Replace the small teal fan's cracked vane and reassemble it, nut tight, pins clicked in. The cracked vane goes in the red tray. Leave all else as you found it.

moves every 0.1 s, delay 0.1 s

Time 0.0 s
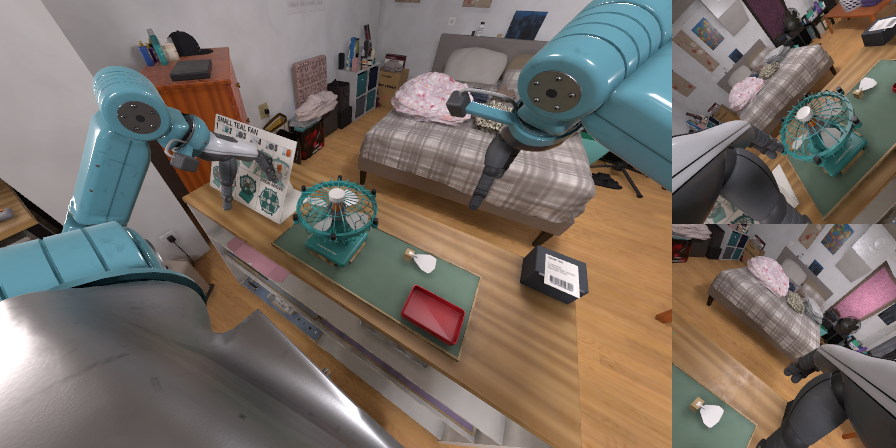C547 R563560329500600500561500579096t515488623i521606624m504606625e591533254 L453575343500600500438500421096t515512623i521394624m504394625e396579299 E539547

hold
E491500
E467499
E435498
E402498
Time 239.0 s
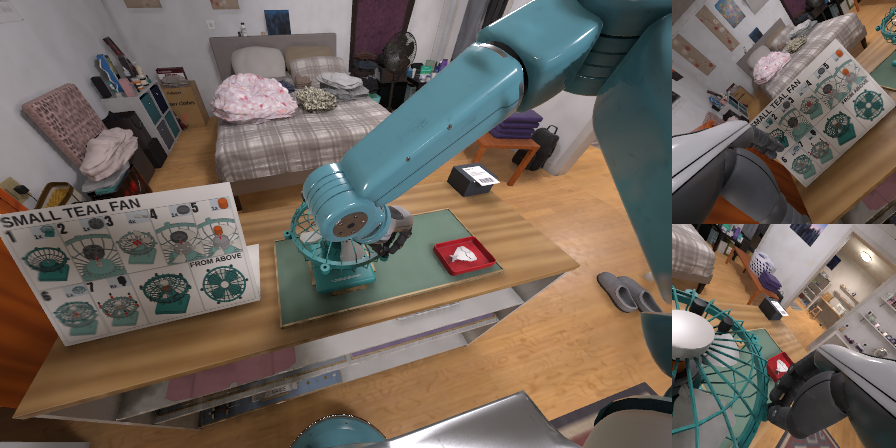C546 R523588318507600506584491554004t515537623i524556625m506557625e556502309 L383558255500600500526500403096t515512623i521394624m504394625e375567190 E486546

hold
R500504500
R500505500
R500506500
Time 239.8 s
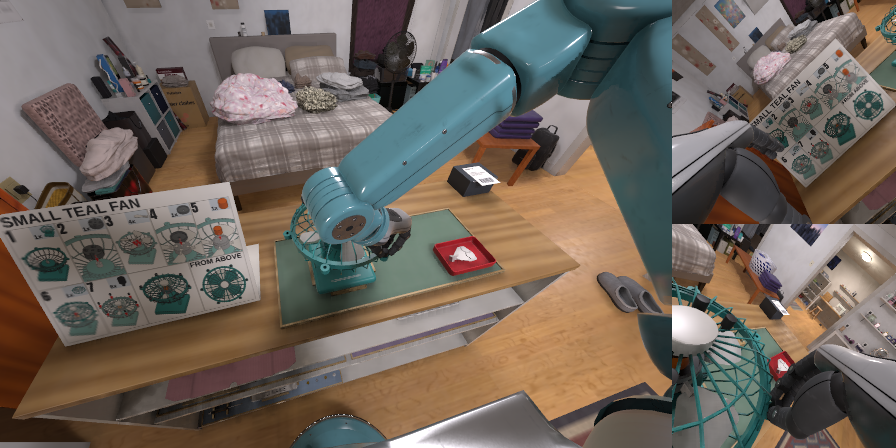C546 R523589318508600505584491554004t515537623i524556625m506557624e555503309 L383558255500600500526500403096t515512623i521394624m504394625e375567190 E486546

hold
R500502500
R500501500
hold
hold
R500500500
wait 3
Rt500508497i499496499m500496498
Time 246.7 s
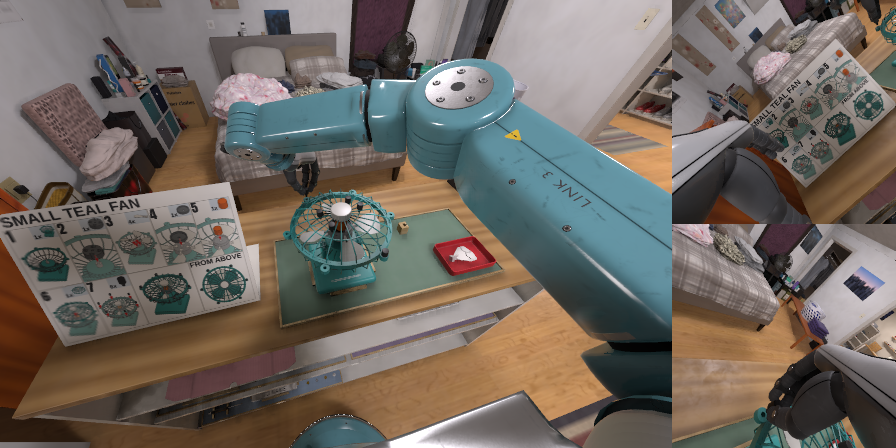C546 R479585362505600507555491583004t516537623i525556625m506556625e530526312 L383558255500600500526500403096t515512623i521394624m504394625e375567190 E486546

hold
R499502499
R499503498
R499504499
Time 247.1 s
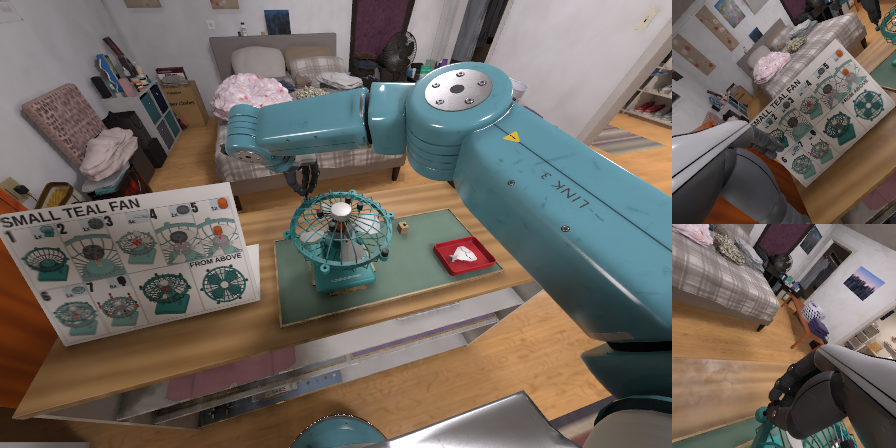C546 R479585362505600507555491583004t516537623i525556625m506556625e530526312 L383558255500600500526500403096t515512623i521394624m504394625e375567190 E486546

R500504500
R500503500
R501502500t500512496
R501502500
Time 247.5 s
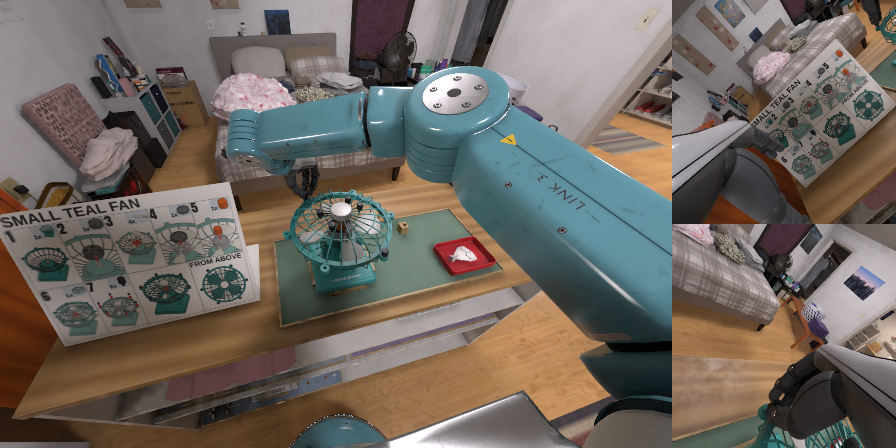C546 R479587362505600507555491583004t516537623i525556625m506556625e530527313 L383558255500600500526500403096t515512623i521394624m504394625e375567190 E486546

R501502501
hold
R500501500
hold
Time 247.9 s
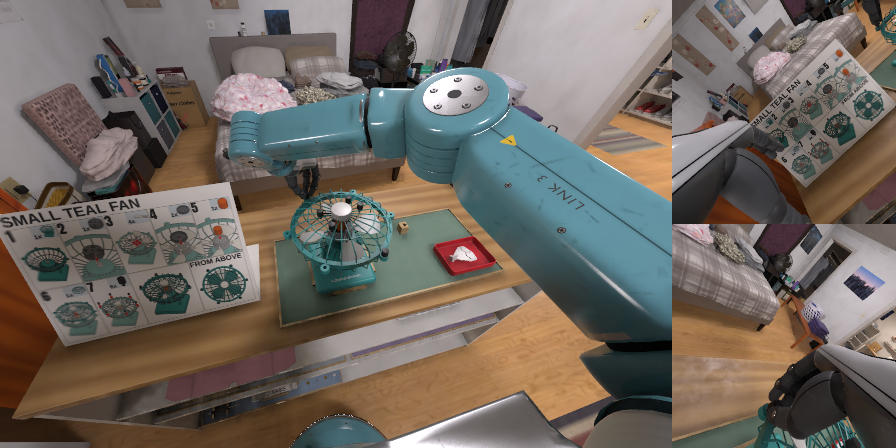C546 R479587362505600507555491583004t515537623i525556625m506556625e530527313 L383558255500600500526500403096t515512623i521394624m504394625e375567190 E486546

hold
R499502500
hold
R499504500
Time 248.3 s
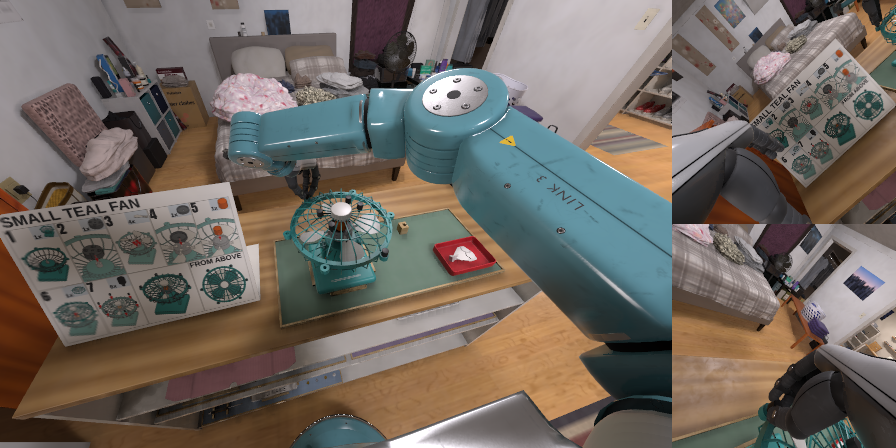C546 R479587362505600508555491583004t515537623i525556625m506556625e530527313 L383558255500600500526500403096t515512623i521394624m504394625e375567190 E486546

R499505500
R499506500
R499507500
R499508499e502509502
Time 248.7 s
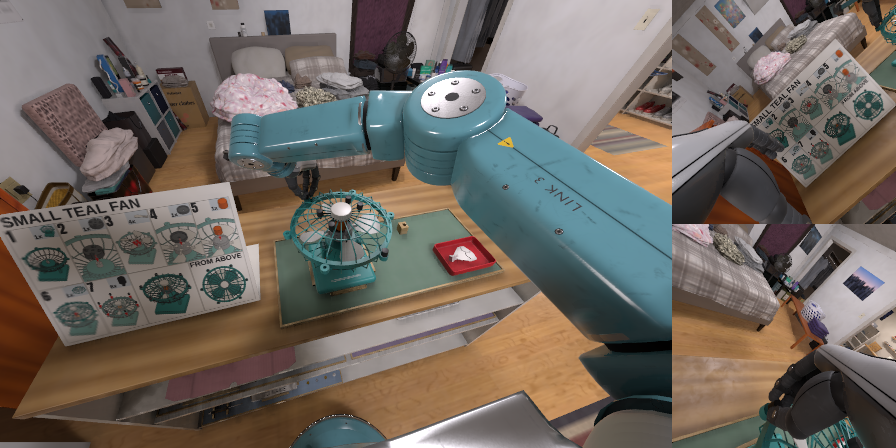C546 R479588362505600508555490583004t515537623i525556625m506556624e530528313 L383558255500600500526500403096t515512623i521394624m504394625e375567190 E486546

R500509499e503512503
hold
hold
R499503500
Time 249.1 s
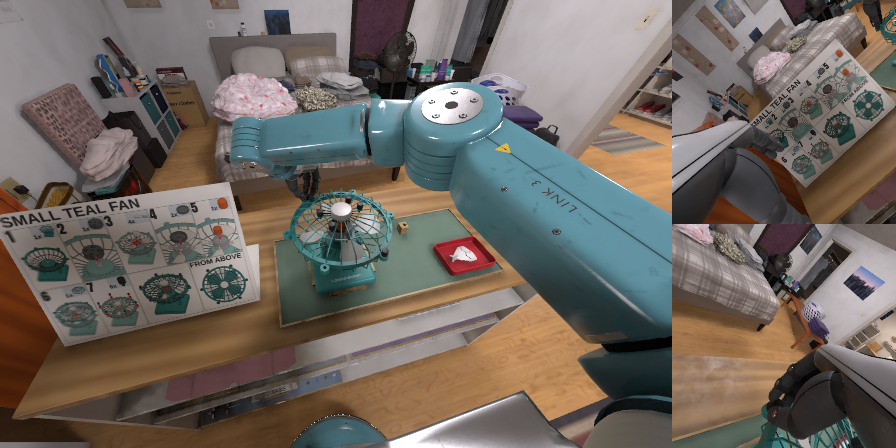C546 R479589362505600508555491583004t515537623i525556625m506556625e531530313 L383558255500600500526500403096t515512623i521394624m504394625e375567190 E486546

R499502500
hold
hold
R500500500
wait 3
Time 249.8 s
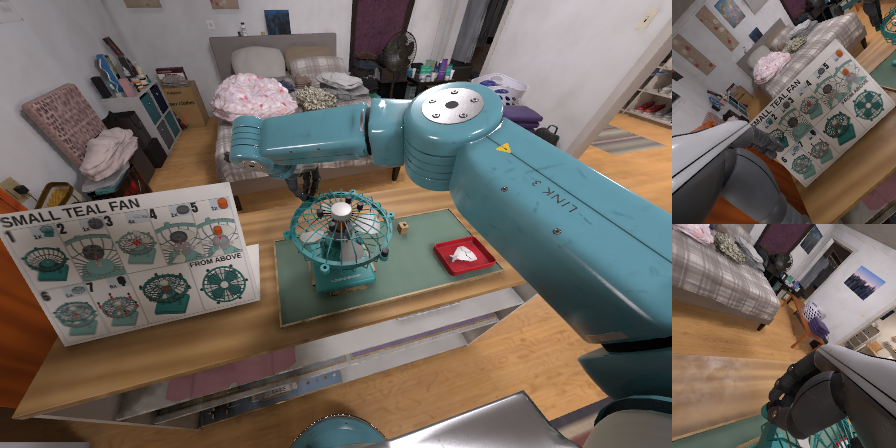C546 R479589362505600507555491583004t515537623i524556625m506556625e531530313 L383558255500600500526500403096t515512623i521394624m504394625e375567190 E486546

R500500500
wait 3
Rt500508497i498494498m500496498
Rt500502499i499498499m500499499
Rt500499500i500501500m500501500
Rt500499500i500501500m500501500
Rt500498500i500502500m500502500
Rt500498500i500502500m500503500
Rt500495500i500506500m500506500
Rt500496501i499507500m500507501
Ri499505500m500504500
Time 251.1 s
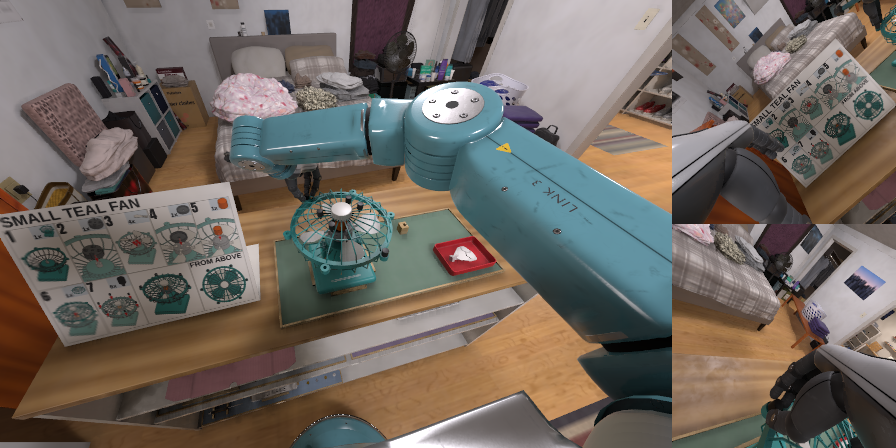C546 R479589362505600507555491583014t515532623i525561625m506562625e531530313 L383558255500600500526500403096t515512623i521394624m504394625e375567190 E486546

Rt500498501
R500498500
R500491500t500499500i500499500
R500482499
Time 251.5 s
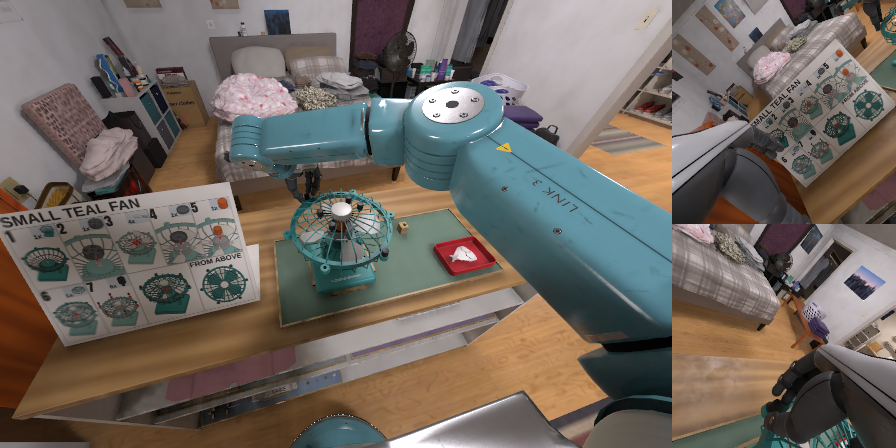C546 R479588362505600507555491583020t515530625i524565625m506564625e531530313 L383558255500600500526500403096t515512623i521394624m504394625e375567190 E486546

R500473499
R500468500500499500500
R504474498500498500500
R509483495500497501500
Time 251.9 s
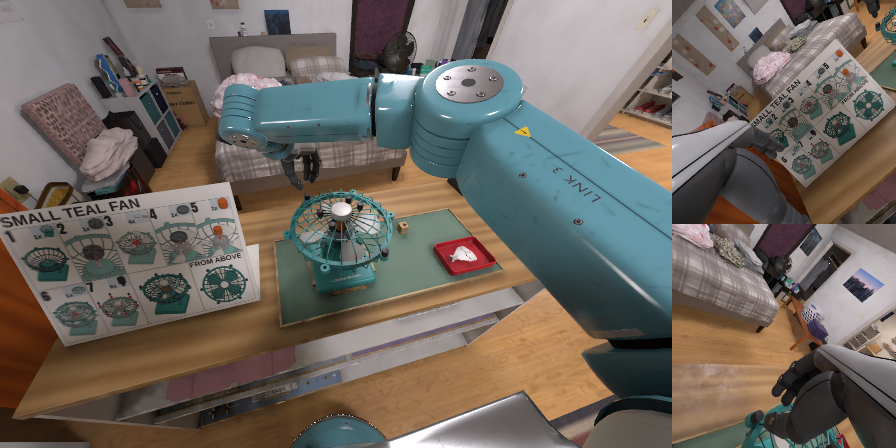C546 R479577362505600508554491584020t515529624i524564625m506564625e532525313 L383558255500600500526500403096t515512623i521394624m504394625e375567190 E486546

R519492490500495501500
R529497485500491501500e543486507
R539500480499488502500
R546500476499486502500
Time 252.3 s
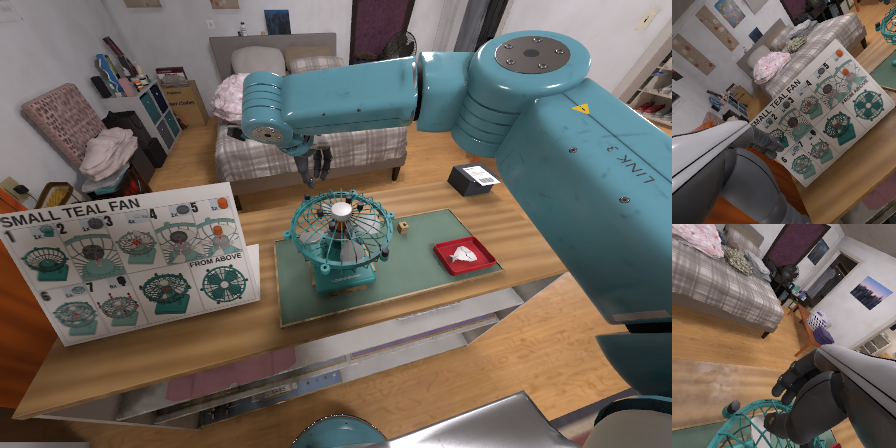C546 R488574357503600509545491589020t515529624i524564625m506564625e544520315 L383558255500600500526500403096t515512623i521394624m504394625e375567190 E486546

R548500474499485502500
R544500476498486502500
R534501481498489501500
R523503487499493501500
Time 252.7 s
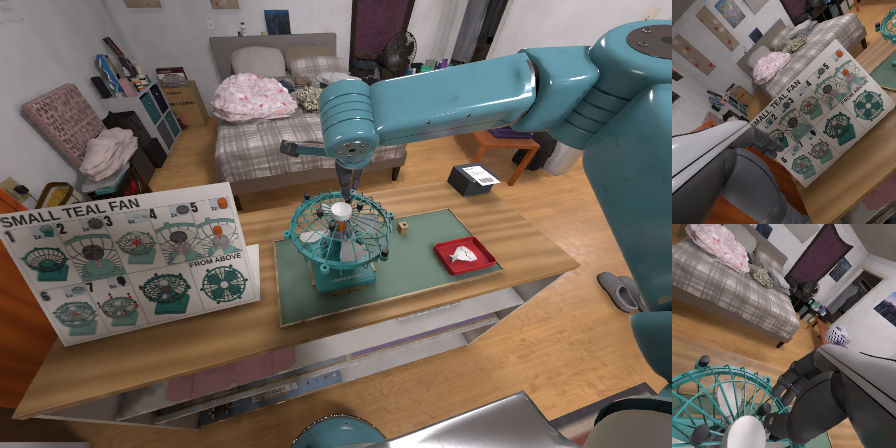C546 R507574347497600508526493596020t515529624i524564625m506564625e571518315 L383558255500600500526500403096t515512623i521394624m504394625e375567190 E486546

R512509494499496500500
R505514498e506505500
R501516500e500504501
R501513500500500500500
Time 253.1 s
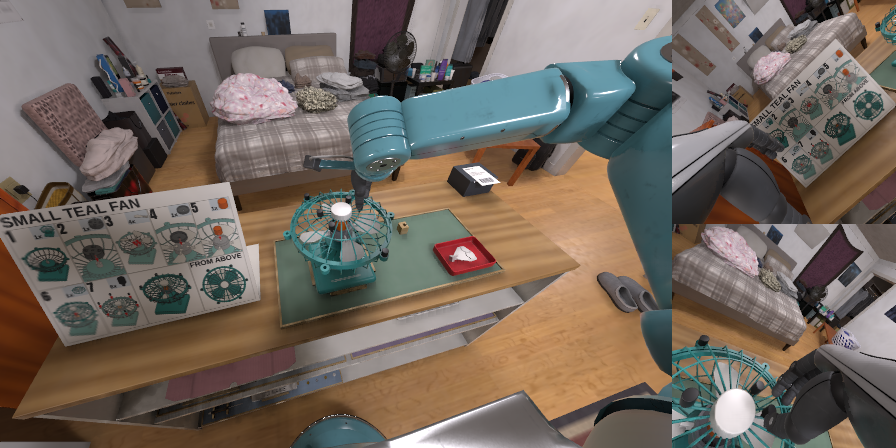C546 R512578344497600507521494598020t515529624i524564625m506564625e581520313 L383558255500600500526500403096t515512623i521394624m504394625e375567190 E486546

R500507500
R500502500
hold
hold
hold
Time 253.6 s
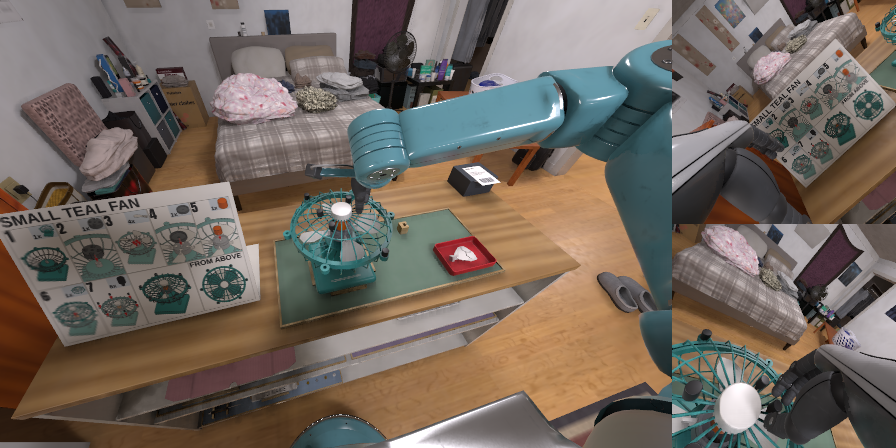C546 R512580344497600507521494598020t515529624i524564625m506564625e580521313 L383558255500600500526500403096t515512623i521394624m504394625e375567190 E486546

Rt500505500i500495500m500496500
hold
Rt500505500i500495500m500496500
Rt500505500i500495500m501496500
Rt500504500i500495500m501496500
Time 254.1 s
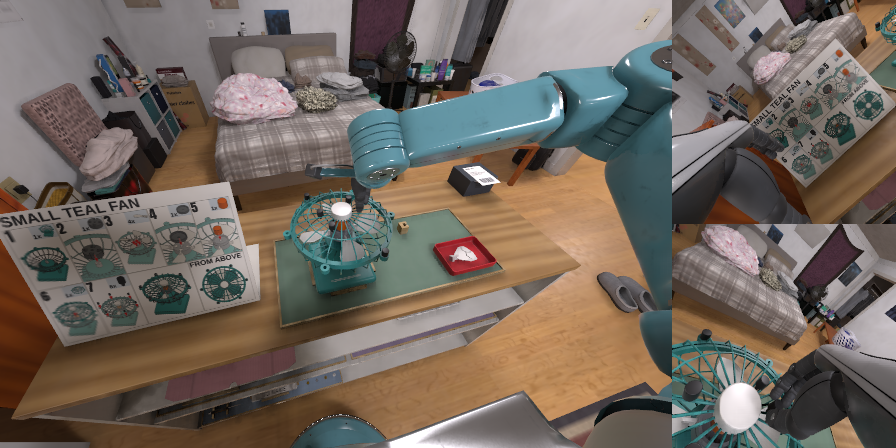C546 R512580344497600507521494598010t515534624i524559625m506560625e580521313 L383558255500600500526500403096t515512623i521394624m504394625e375567190 E486546

Rt500502500i500494500m500496500
Rt500503499i499498499m500499500
Rt501510497i499496498m499497498
R500500499t502516494i498495497m499495497
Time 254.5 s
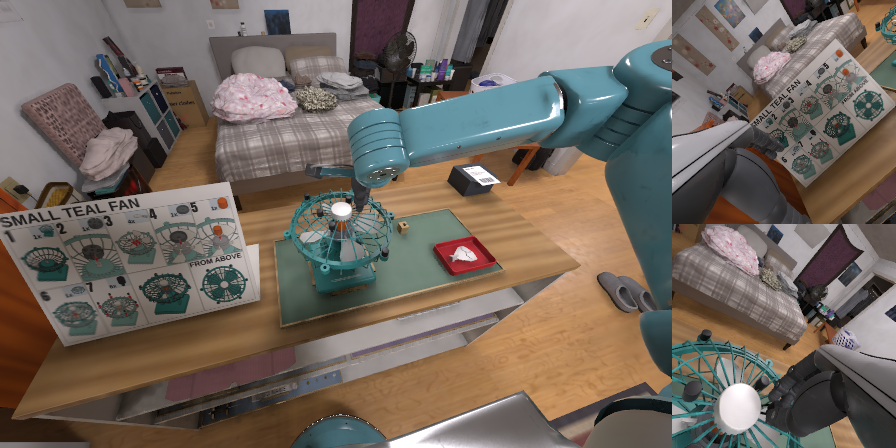C546 R512580344497600507521494598007t515535625i524556626m507558626e580521313 L383558255500600500526500403096t515512623i521394624m504394625e375567190 E486546

Rt502517494i498493497m499494497
R500496500i498492497m500493497
R500490500
R503489501500499500500
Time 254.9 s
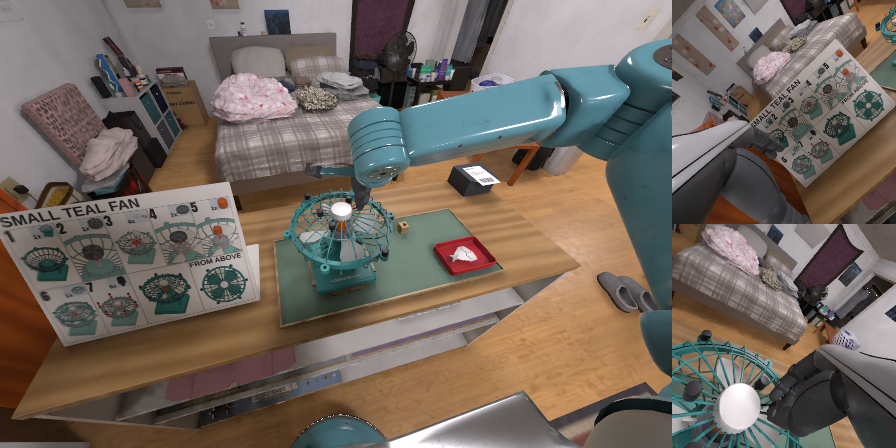C546 R512579344497600507521494598005t515538624i524556625m506558625e580521313 L383558255500600500526500403096t515512623i521394624m504394625e375567190 E486546

R507491501500497500500
R517495503501493499500
R529498506501489498500
R536500507501487497500
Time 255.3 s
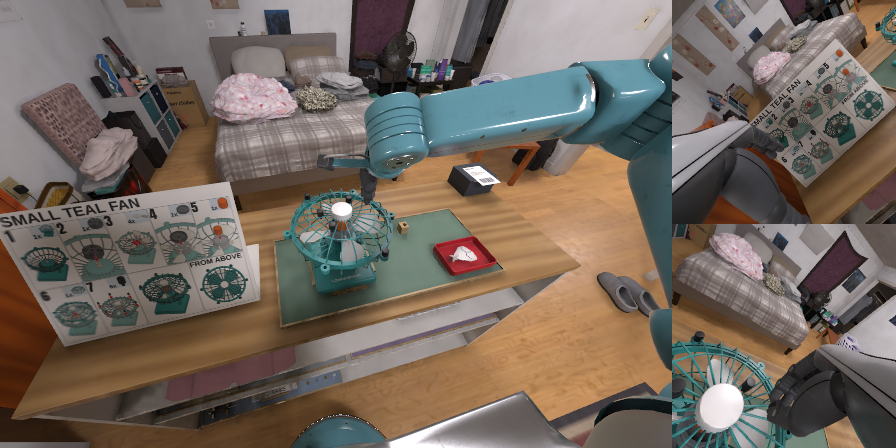C546 R517576345497600507514493599005t515537624i524556625m506558625e586520311 L383558255500600500526500403096t515512623i521394624m504394625e375567190 E486546

R536501506501486497500e542507477
R527507505501489498500e532507481
R517514503501494499500
R508519501500497499500
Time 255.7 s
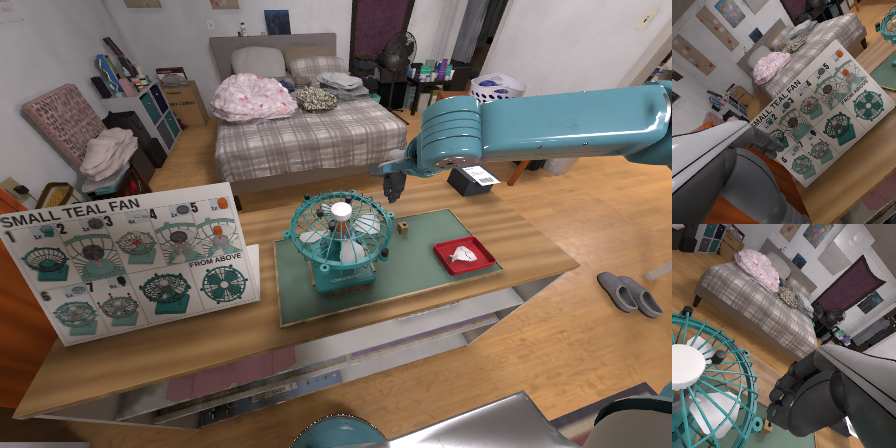C546 R530578348499600509497491600005t515537624i524556625m506558625e602523303 L383558255500600500526500403096t515512623i521394624m504394625e375567190 E486546

R503520500500499500500
R501515500
R500507500
hold
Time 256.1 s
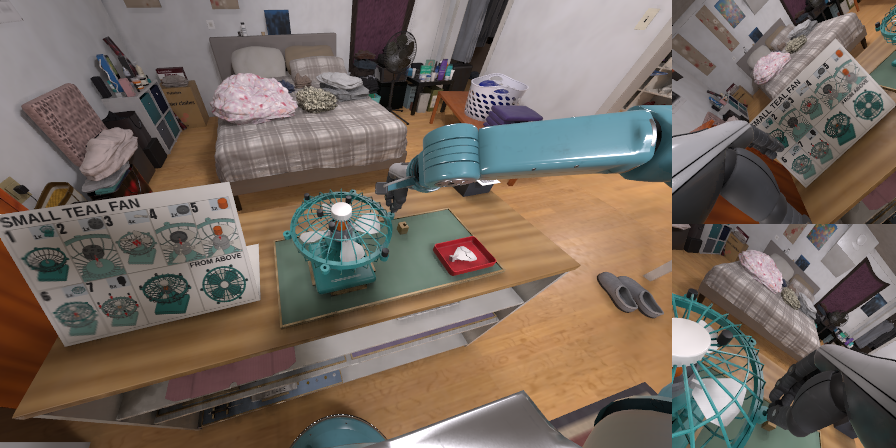C546 R531585348499600509495491599005t515537624i524556625m506558625e604527302 L383558255500600500526500403096t515512623i521394624m504394625e375567190 E486546

hold
hold
R500501500
R499503500
R499504500
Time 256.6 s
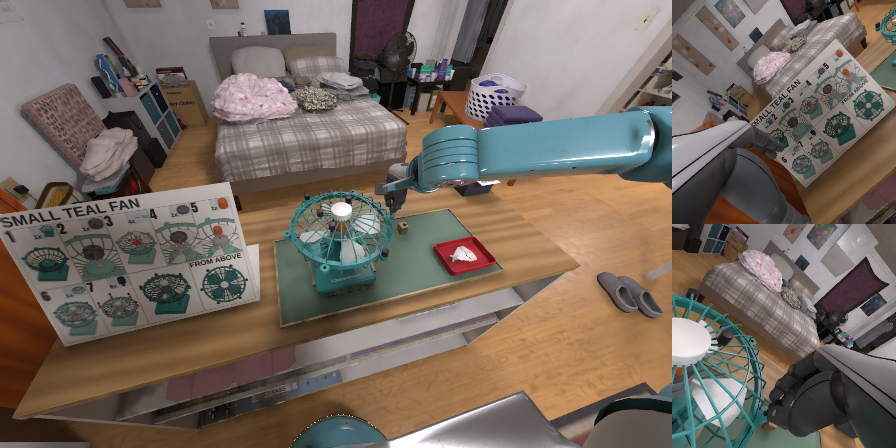C546 R531585348499600509495491599005t515537624i524556625m506558625e604527303 L383558255500600500526500403096t515512623i521394624m504394625e375567190 E486546

R500504501
R500504501
R500504500
R500504500
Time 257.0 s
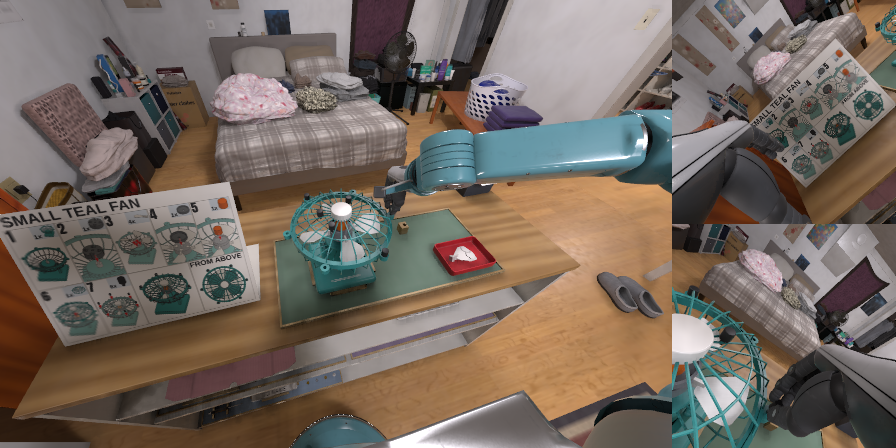C546 R531587348499600509495491599004t515537624i524556625m506558625e603528303 L383558255500600500526500403096t515512623i521394624m504394625e375567190 E486546

hold
R500502500
hold
hold
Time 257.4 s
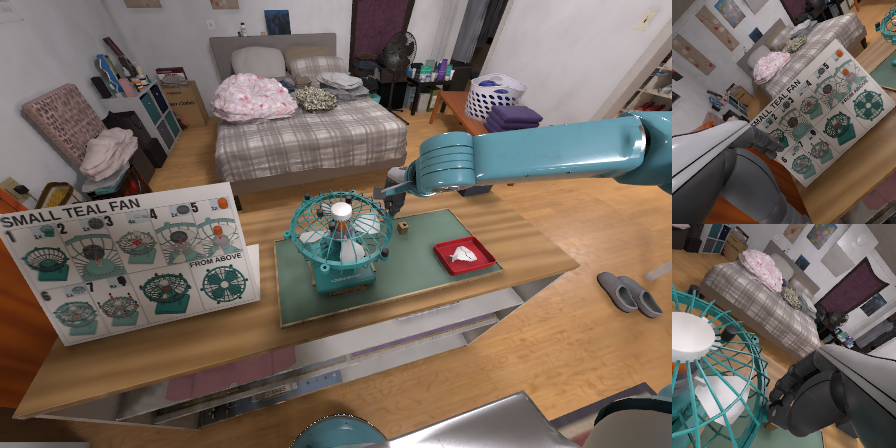C546 R531587348499600509495491599004t515538624i524556625m506558625e603528303 L383558255500600500526500403096t515512623i521394624m504394625e375567190 E486546

hold
R500502500
R500503500
R500505500
R500506500
R500506500t501514495
R500507500
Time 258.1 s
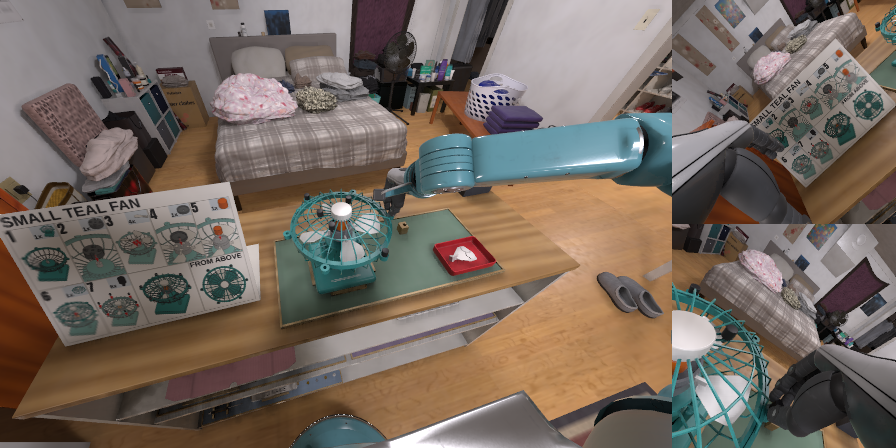C546 R531588348499600509495491599004t515538624i524556625m506558625e603529303 L383558255500600500526500403096t515512623i521394624m504394625e375567190 E486546

R500507500
R501508500
R501509500
hold
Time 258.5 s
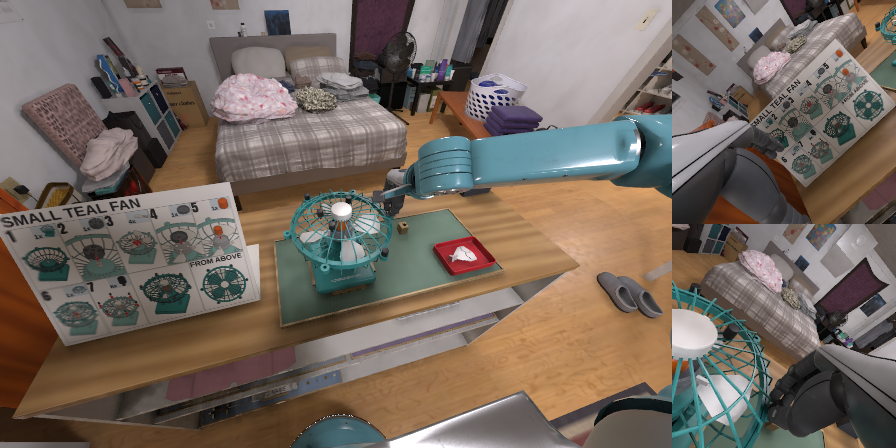C546 R531589348499600510495490599004t515537624i524556625m506558625e603529304 L383558255500600500526500403096t515512623i521394624m504394625e375567190 E486546

hold
R500503500
R500502500
hold
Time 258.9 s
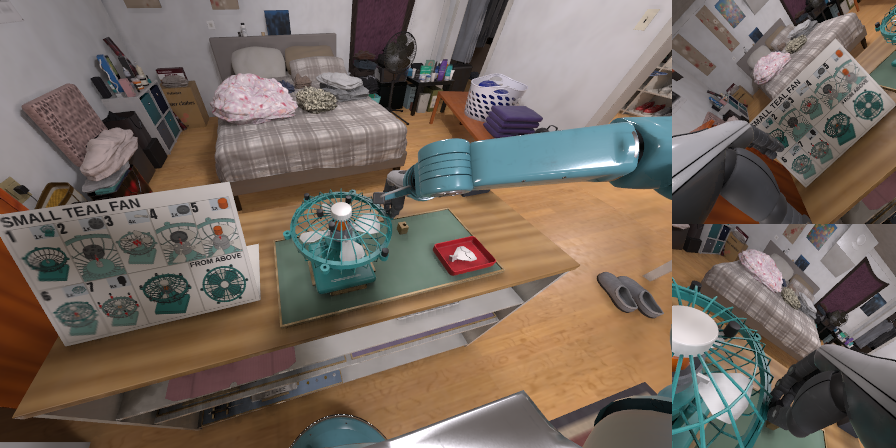C546 R531589348499600509495491599004t515537624i523555625m506558625e603529304 L383558255500600500526500403096t515512623i521394624m504394625e375567190 E486546

hold
R500500500
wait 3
Rt501509497i499496499m500495498
Rt500501500i500499500m500499500
Rt500499500i500501500m500501500
Rt500499500i500501500m500502500
Rt500498500i500502500m500502500
Rt500498500i500503500m500503500
Rt500494500i500507500m500506500
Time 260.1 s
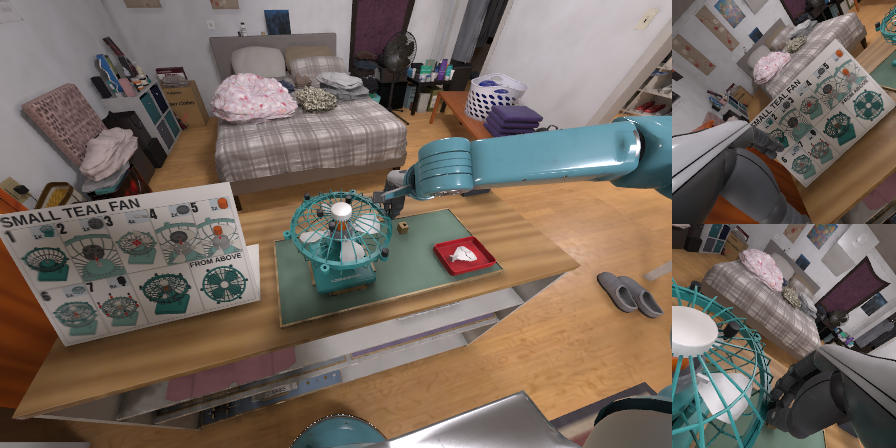C546 R531589348499600509495491599009t515535624i524557626m506560625e603529303 L383558255500600500526500403096t515512623i521394624m504394625e375567190 E486546

hold
Ri500504500m500502500
hold
R500497500t501500500
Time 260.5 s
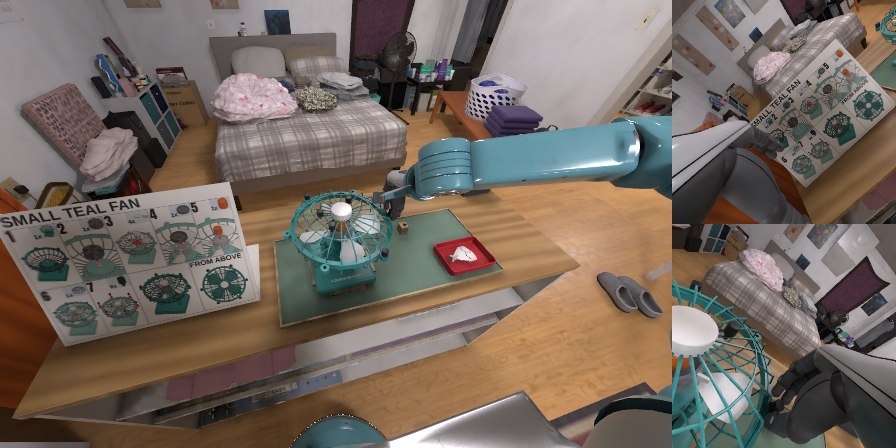C546 R531589348499600509495491599020t514530624i524564626m506565625e603529303 L383558255500600500526500403096t515512623i521394624m504394625e375567190 E486546

R500489500
R500479500
R500470500
R498468499500499500500
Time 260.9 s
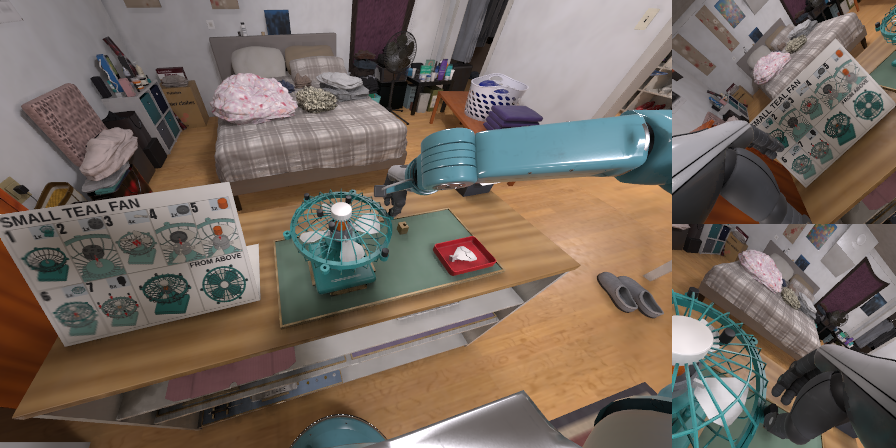C546 R531585348499600509495491599020t515529624i524564626m506564625e604528303 L383558255500600500526500403096t515512623i521394624m504394625e375567190 E486546

R493475498500498499500
R485486497500496499500
R473494495500492499500e482490510
R460499492500488499500e474490515
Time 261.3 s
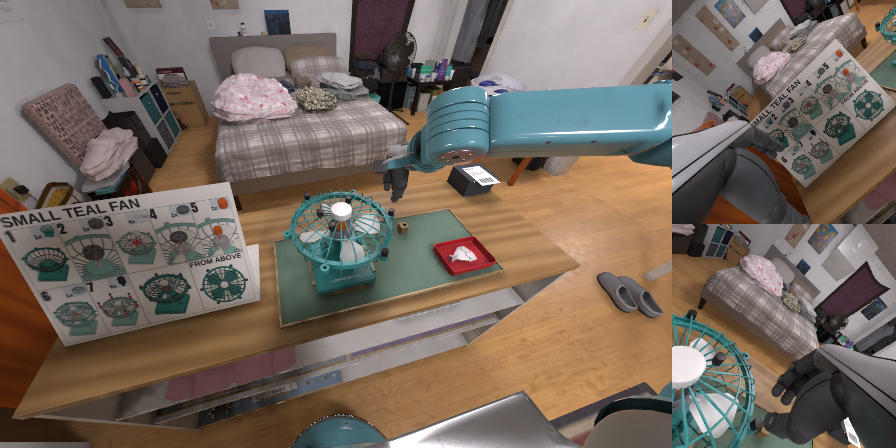C546 R528574347500600509492491599020t515530624i524564626m506564625e602524303 L383558255500600500526500403096t515512623i521394624m504394625e375567190 E486546

R450500489500486498500e465491519
R445500488500484498500e459492519
R444501487499484498500e458493517
R449500489499485498500e462494513
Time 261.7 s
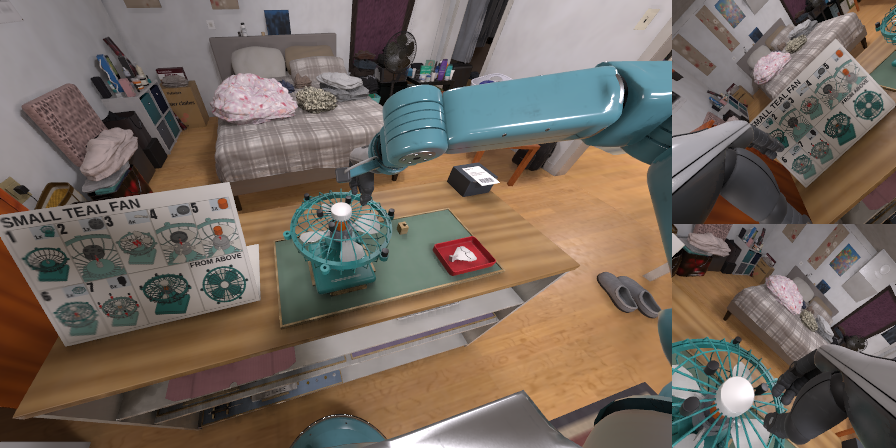C546 R509574343501600509473491596020t515530624i524564626m506564625e588519310 L383558255500600500526500403096t515512623i521394624m504394625e375567190 E486546

R459500491500488499500
R472502493500492500500
R485508497500495500500
R494513499
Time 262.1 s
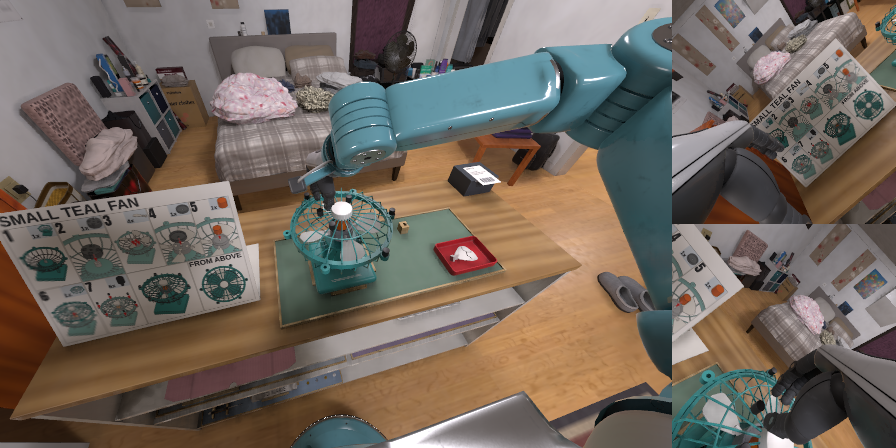C546 R491574338502600509456493590020t515530624i524564626m506564625e575517314 L383558254500600500526500403096t515512623i521394624m504394625e375567190 E486546

R499515500
R500513500
hold
hold
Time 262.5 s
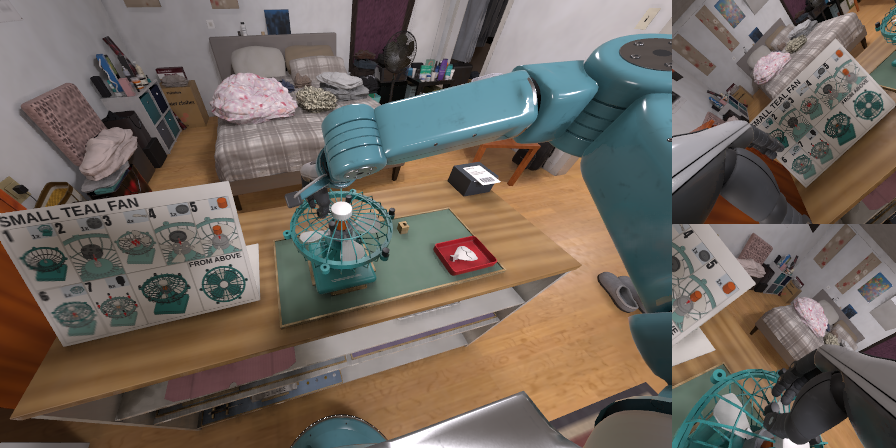C546 R490579338502600509454493589020t515530624i524564626m506564625e573520315 L383558254500600500526500403096t515512623i521394624m504394625e375567190 E486546

hold
Rt500504500i500495500m500496500
R501501500t500505500
Ri500494500m500496500
Rt500504500i500494500m500495500
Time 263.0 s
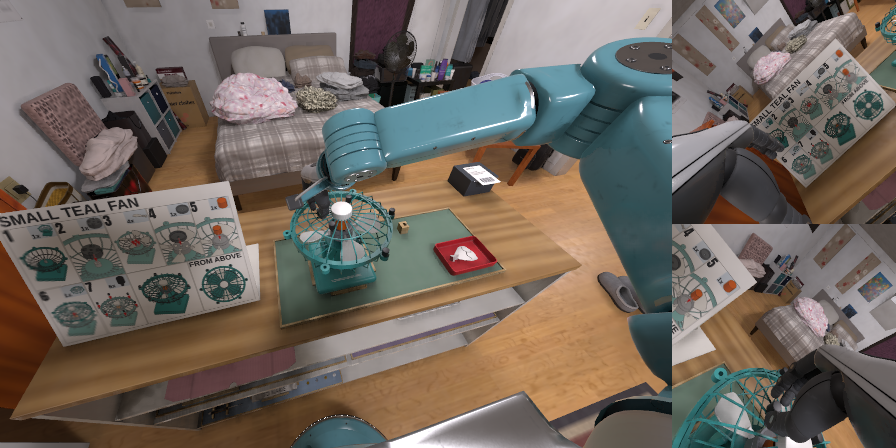C546 R490580338501600509454493589014t515532624i524561626m506562625e573521315 L383558254500600500526500403096t515512623i521394624m504394625e375567190 E486546

Rt500504500i500494500
Rt499500500i500499499m500495500
Rt500499500m500495500
Rt500504499i499496499m500499500
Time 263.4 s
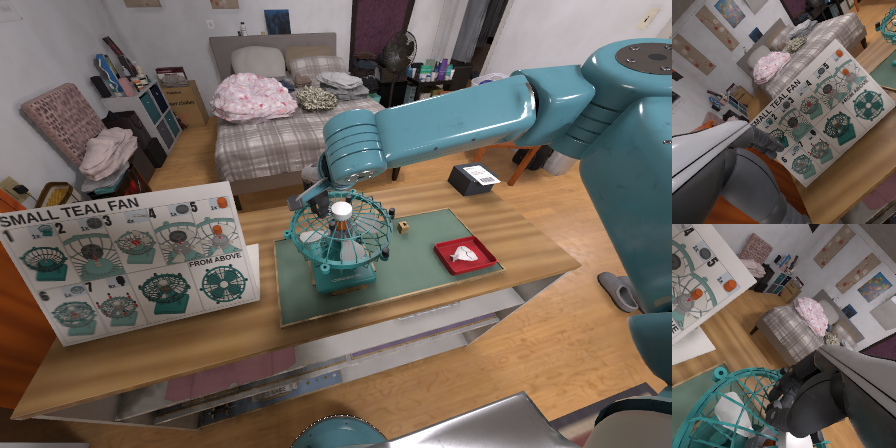C546 R490580338501600509454493589008t515534625i524557626m506557625e573521315 L383558254500600500526500403096t515512623i521394624m504394625e375567190 E486546

Rt501511497i499493499m500498499
Rt501514496i499492499m500498498
R500498499m500496497
R500493499t502512496i498492497m499495497
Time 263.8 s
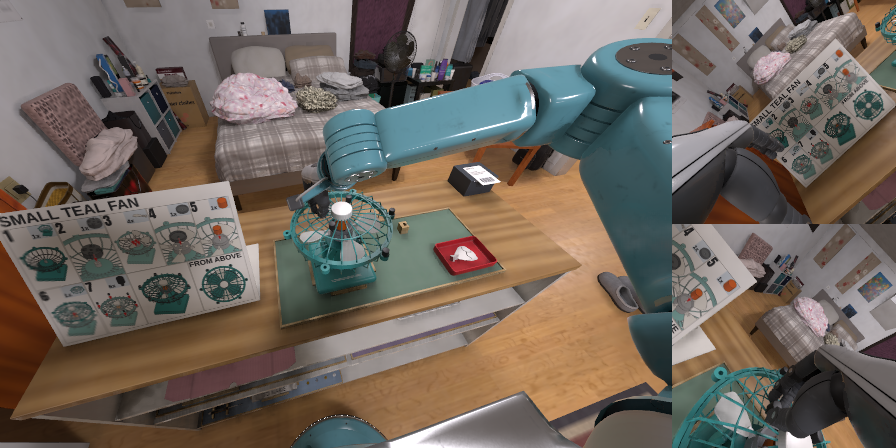C546 R490580338501600509454493589005t515536624i525556626m507556626e573521315 L383558254500600500526500403096t515512623i521394624m504394625e375567190 E486546

R499489498
R495490498
R487494495500500501500e489494501
R475497492500500502500e478495503
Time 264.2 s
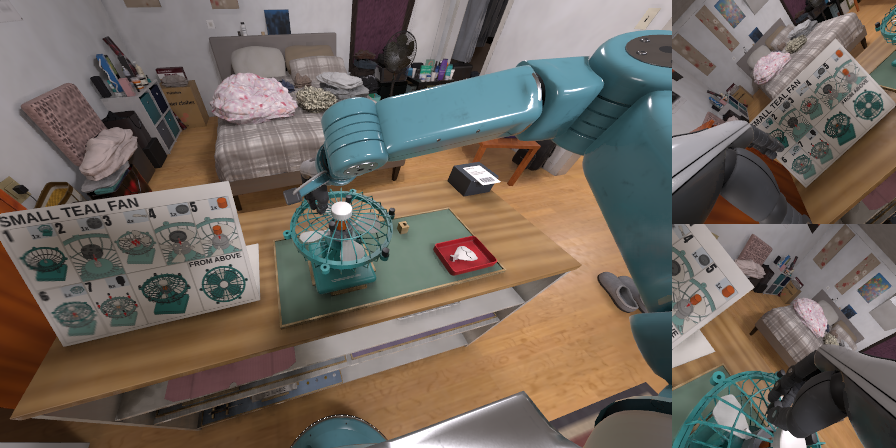C546 R489576337501600509454493589004t514537624i525555626m506556625e573519315 L383558254500600500526500403096t515512623i521394624m504394625e375567190 E486546

R468499489500500503500e471498503
R467501489500500503500e469501503
R472504491500500503500e474502502
R481511493
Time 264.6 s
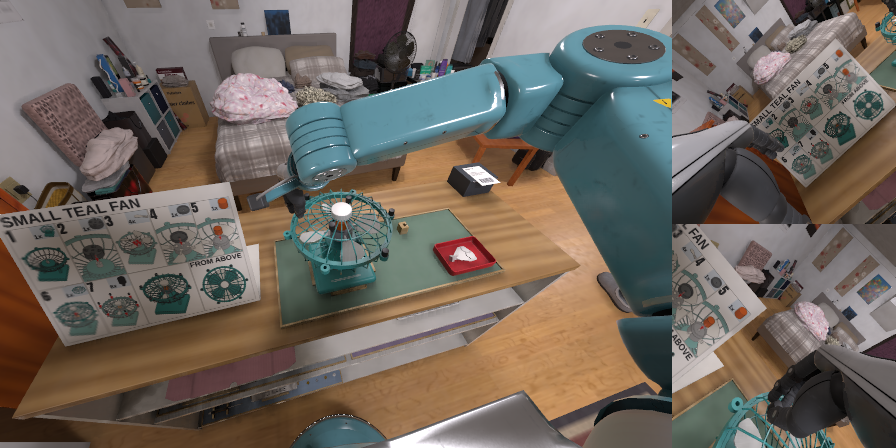C546 R477576334498600509455492589004t514537624i525555626m506556625e562519316 L383558255500600500526500403096t515512623i521394624m504394625e375567190 E486546

R490517496t503512496i498492497
R496519499500500501500
R499516500m500494497
R501509500t503513496
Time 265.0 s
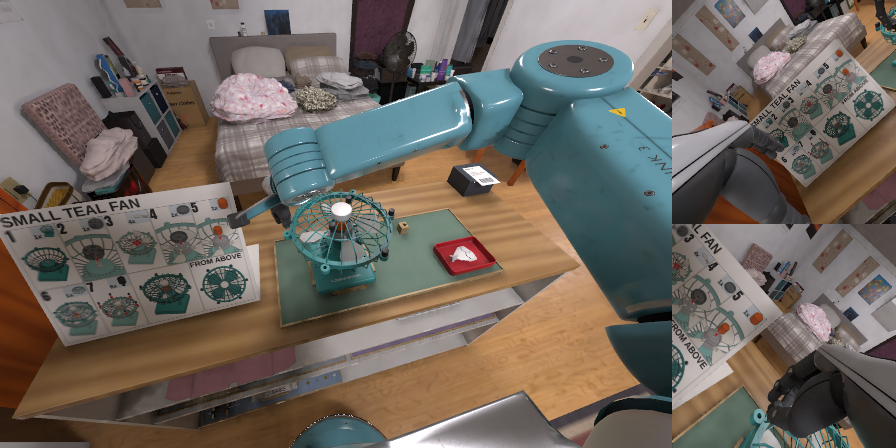C546 R472582332496600508455491589004t515537624i525555626m506556625e556522317 L383558255500600500526500403096t515512623i521394624m504394625e375567190 E486546

Ri497491497
R500500500
hold
Rt503514495
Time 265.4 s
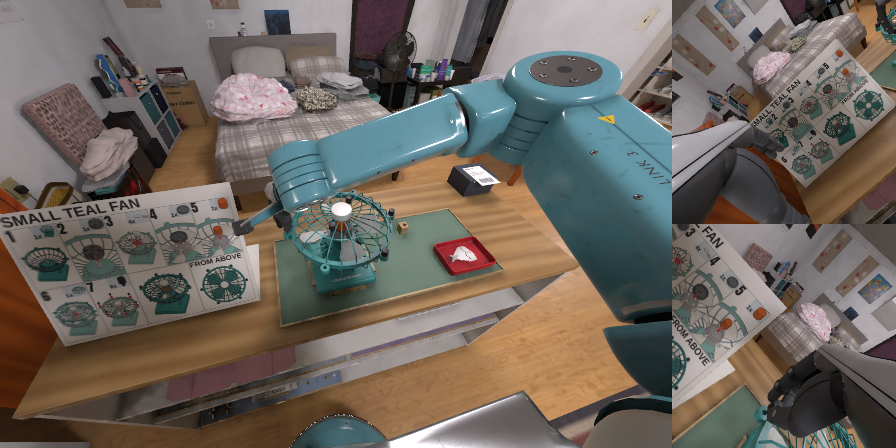C546 R472585332496600508455491589004t515537624i525555626m506556625e556524317 L383558255500600500526500403096t515512623i521394624m504394625e375567190 E486546

R500501500
R499502500
R499504500t503515495i497490496
R500504500m500493497
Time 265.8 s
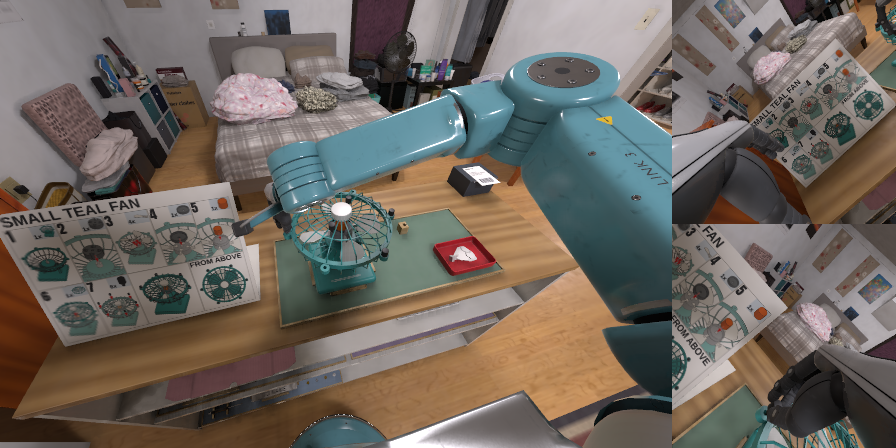C546 R471585332496600508455491589004t515537624i525555626m506556625e556524318 L383558255500600500526500403096t515512623i521394624m504394625e375567190 E486546

R500504500
R500504500
R500504500
hold
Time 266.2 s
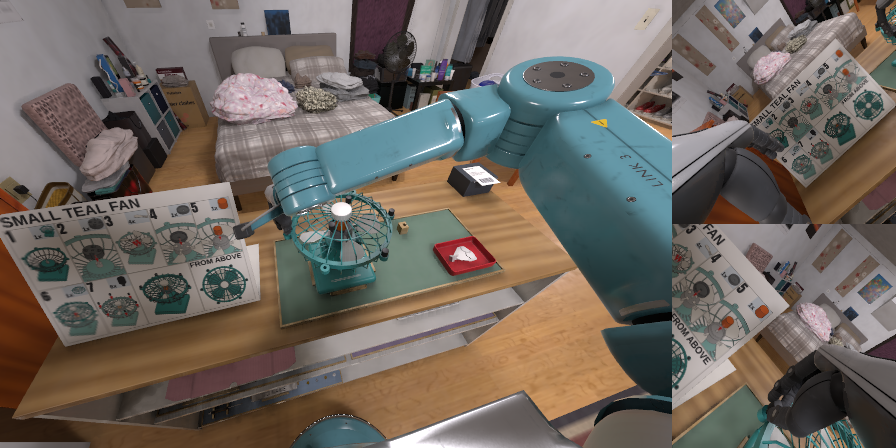C546 R471587332496600509455490589003t515537624i525555626m506556625e556525318 L383558255500600500526500403096t515512623i521394624m504394625e375567190 E486546

hold
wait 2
R500503499
R500504499
R500505499
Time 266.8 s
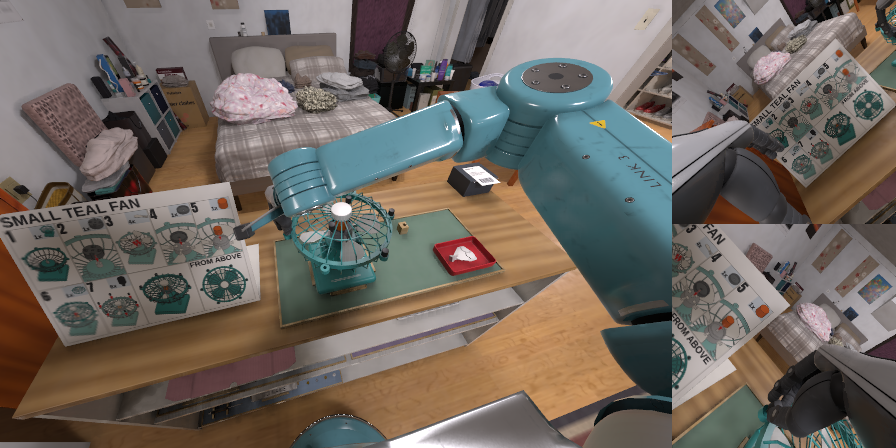C546 R471587332496600509455490589003t515537624i525555626m506556625e556525318 L383558255500600500526500403096t515512623i521394624m504394625e375567190 E486546

R500506499
R500506499
R500506499
R500507499
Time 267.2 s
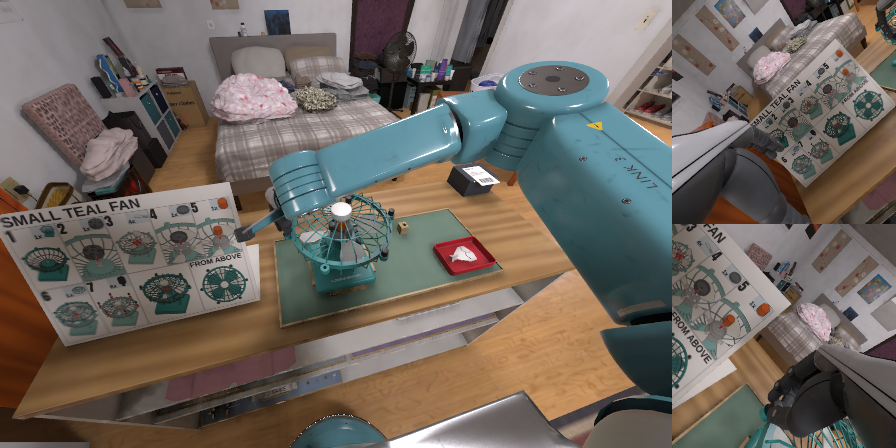C546 R471588332495600509455490589003t515537624i525555626m506556625e555526318 L383558255500600500526500403096t515512623i521394624m504394625e375567190 E486546

R500508499
R501508499
R500507499
hold
